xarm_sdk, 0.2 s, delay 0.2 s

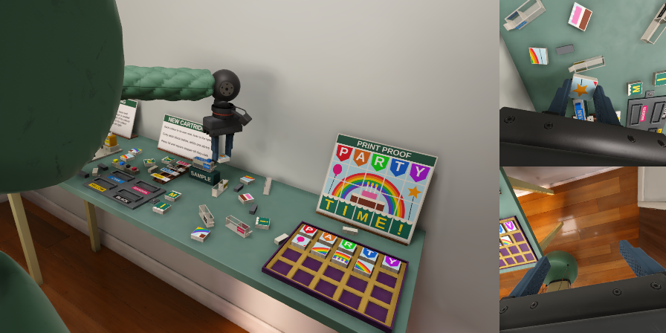R 697 -507 294, 0 0 -100, 0 -100 0, 110. L 799 313 119, 0 0 -100, -94 35 0, 35. Base. Camera 56 -213 511, 79 45 -42, 52 -85 7
right.set_servo_cartesian([697.1, -507.4, 293.8, -179.8, 0.1, 0.0])
right.set_gripper_position(850)
left.set_servo_cartesian([799.3, 313.2, 119.3, 179.8, 0.1, -110.7])
left.set_gripper_position(274)
base.move(0.0, 0.0, 0.0)

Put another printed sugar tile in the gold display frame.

right.set_servo_cartesian([697.1, -507.9, 293.4, -179.8, 0.1, 0.0])
left.set_servo_cartesian([779.1, 208.8, 106.9, 179.9, -0.1, -123.5])
left.set_gripper_position(243)
